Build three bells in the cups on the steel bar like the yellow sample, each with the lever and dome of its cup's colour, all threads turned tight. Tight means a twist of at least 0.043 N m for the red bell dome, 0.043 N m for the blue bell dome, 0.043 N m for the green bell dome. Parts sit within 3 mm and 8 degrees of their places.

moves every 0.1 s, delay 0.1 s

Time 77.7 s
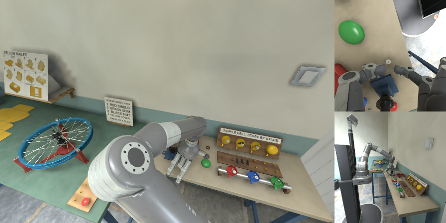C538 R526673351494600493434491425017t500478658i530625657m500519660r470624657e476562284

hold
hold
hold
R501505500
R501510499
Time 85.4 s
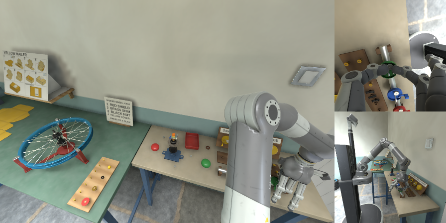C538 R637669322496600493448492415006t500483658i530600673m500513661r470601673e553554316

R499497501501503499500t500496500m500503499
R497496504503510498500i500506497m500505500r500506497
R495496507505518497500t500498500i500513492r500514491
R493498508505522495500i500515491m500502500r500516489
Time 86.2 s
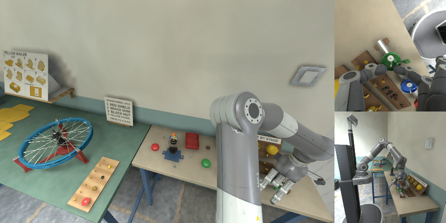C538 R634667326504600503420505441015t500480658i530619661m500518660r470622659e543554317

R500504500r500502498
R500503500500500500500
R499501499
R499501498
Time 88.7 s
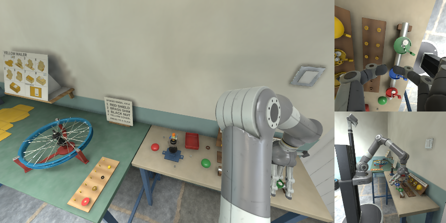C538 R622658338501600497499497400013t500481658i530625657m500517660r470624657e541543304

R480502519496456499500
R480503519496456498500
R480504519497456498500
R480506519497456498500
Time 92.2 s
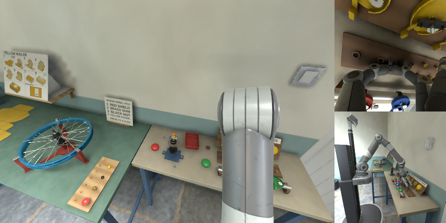C538 R602678357518598500598482499002t500486658i530625657m500511661r470624657e540543304

R500499500r500493506
R500493500t500503499i500492506r500492506
R500486500500502500500i500492506r500492506
R498477498500507501500i500492506r500492506
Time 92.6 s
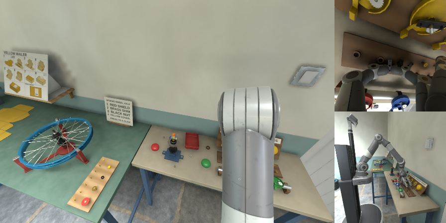C538 R602676357518598500598482499002t500485657i530616664m500511660r470616664e539542302

R496470496500513501500i500492505r500492505
R492468493500523501500i500494504r500492505
R488471490500533502500i500495503r500494504
R486478488500539502500i500495503r500494503
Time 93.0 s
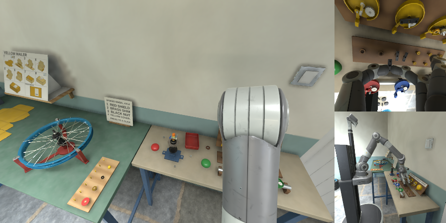C538 R599664354515599496595484472002t500485658i530607670m500511660r470606671e535538295

R485483486500543502500
R484488485501544502500
R484492485501545502500i500498501m500495497r500498501
R484495485501545502500
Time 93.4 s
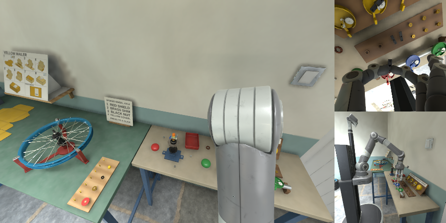C538 R592657348508599491559488420002t500485658i530603673m500511660r470601673e529537292

R485497486501544501500
R485500486501541501500i500498501
R487502488502536500500
R490505490501529500500
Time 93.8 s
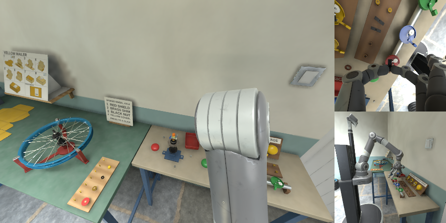C538 R586656342501600490505490401002t500485658i530602673m500511660r470600674e524537290

R492507493501521500500
R496509496500511500500
R499509498
R500506500500501500500
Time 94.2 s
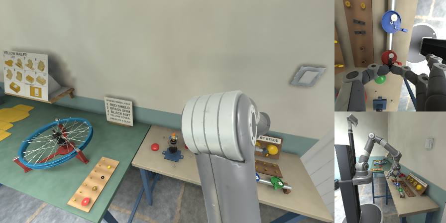C538 R583659339498600492472492404002t500485658i530601674m500511660r470600674e519539291

R500503500
hold
hold
hold
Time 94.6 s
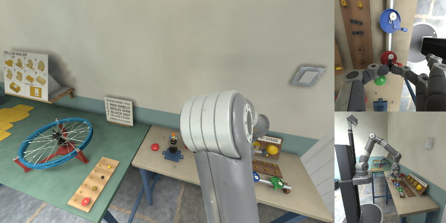C538 R583660339498600493471492404002t500485658i530601674m500511660r470600674e519539291

R500500500
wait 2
R500502500500499501500
R500505500
R501505500500500501500
R500504500
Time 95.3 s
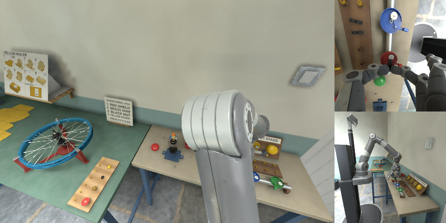C538 R583662339497600492472492404002t500485658i530601674m500511660r470600674e520539293

R500503500
R500503500
hold
hold
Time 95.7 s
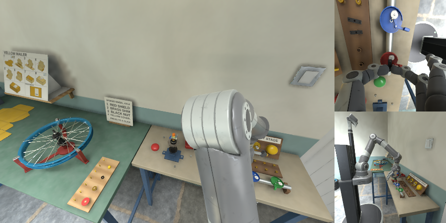C538 R583663339497600492472492404002t500485658i530601674m500511660r470600674e520540293

hold
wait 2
R500504500
R500507500
R500509500
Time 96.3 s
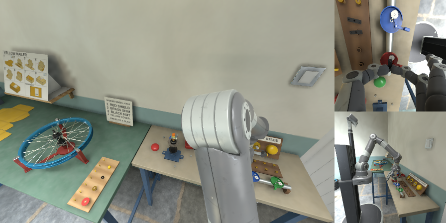C538 R583664339497600492472492404002t500485658i530601674m500511660r470600674e520540295

R500509500
R500507500
R500505500
hold
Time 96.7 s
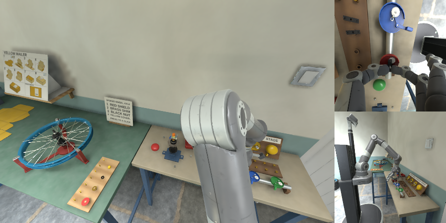C538 R583667339497600492472492404002t500485658i530601674m500511660r470600674e520541296

hold
hold
R500499500t500501500m500497499
R500498500t500501500m500499500
R500497500t500498500m500502500
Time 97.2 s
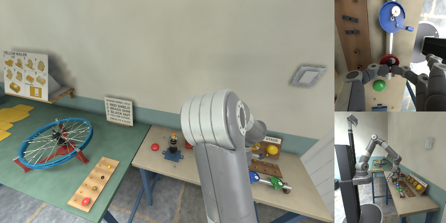C538 R583668339497600492472492404002t500485658i530601674m500511660r470600674e520542297

R500496500t500497500m500503500
R500491500t500495500m500505500
R501486501500498500500t500497500i500512493r500512493
R505484503499492500500i500516490m500503500r500516490
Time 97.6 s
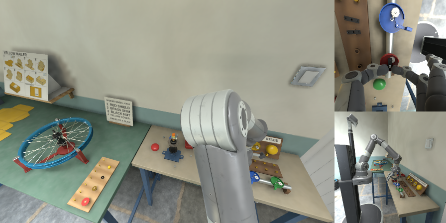C538 R583666339497600493472492404007t500483658i530601674m500513660r470600674e520541295

R509487506498483501500i500516489r500516489
R516491511498471501500i500512491r500513491
R522494513498462501500i500509493r500509493
R524497515497456501500r500506495
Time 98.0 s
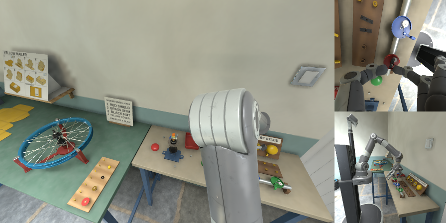C538 R588659343499599489506489401011t500481658i530621661m500516660r470621661e527539295

R525500517497454500500i500502498r500502498
R526503517497453499500i500502498r500503497
R525505516497453499500
R524509515498456498500i500503497r500505496
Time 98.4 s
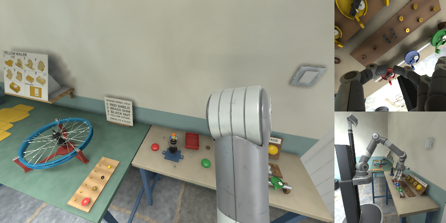C538 R600660350508599486569485429012t500481658i530622659m500516660r470620661e535541300

R522513513498460498500r500503497
R516517510499469498500r500503497
R511519507500478498500i500504496r500505496
R506517503501489499500r500505496
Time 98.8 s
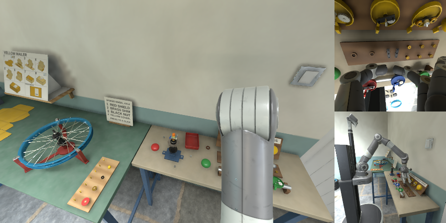C538 R608665355516598489594482472012t500481658i530622660m500516660r470619662e539543303

R502513501501497499500
R500508500r500503497
R499504500500500500500
hold
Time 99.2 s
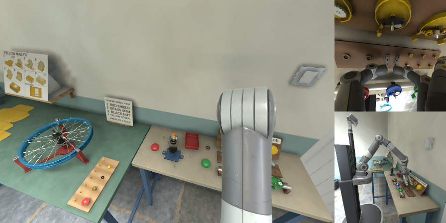C538 R609671356518598491596481482012t500481658i530622659m500516660r470624658e541545306

hold
hold
hold
hold
R500505500502500500500
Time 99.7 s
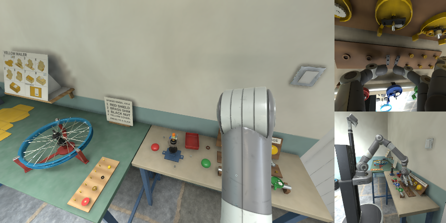C538 R609671356518598491596481482012t500481658i530622659m500516660r470625657e541545306

R500510500504500500500
R500513500504499501500
R500513500503499501500
R500510500
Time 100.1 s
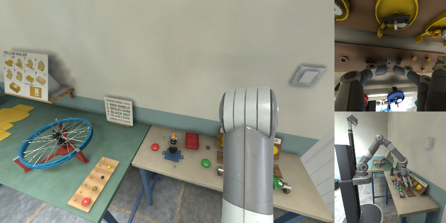C538 R609676356517598495597482482012t500481658i530622659m500516660r470625657e542545306

R500506500
R500503500
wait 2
Rt500504501i500503497m500495500
hold
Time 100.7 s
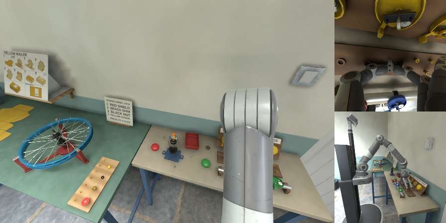C538 R609678356517598496597483482011t500482657i530622659m500516660r470625657e543545307

Rt500504501m500495500
Rt500504501i500503497m500495500
Rm500495500
Rt500500499i500503497m500497497r500499501
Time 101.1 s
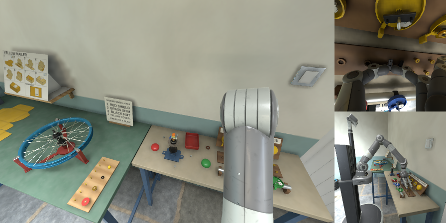C538 R609678356517598497597483482002t500486658i530621660m500512662r470625657e543545307

Rt500501498i500499500m500494495r500493506
Ri500496503
R500497500i500495504m500495497r500492506
R500489500i500497502r500492506
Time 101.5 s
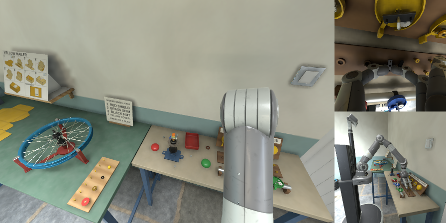C538 R609678356517598496597483482003t500485657i530613667m500511660r470618663e543545307

R500479498501504500500i500499501r500492506
R500469494501511500500r500492505
R499466489500521501500i500501499r500492505
R499469484500533502500r500493504
